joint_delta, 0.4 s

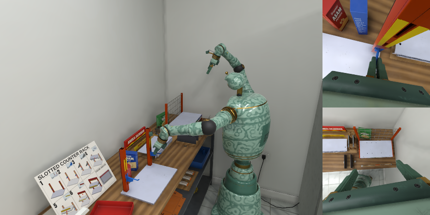R joints 155 25 -85 77 -126 145 -27, 415 -141 599, 49 0 -87, 39 -90 21, 110. L joints 60 105 -69 101 108 -53 -152, 400 608 127, 46 6 -89, 25 -97 6, 4. Torso joints 321. Base. Camera -520 1585 900, 62 -72 -31, -76 -65 -3

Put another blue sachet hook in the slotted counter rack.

R499499500499500500500500 L502501504497503498496496 B500500500
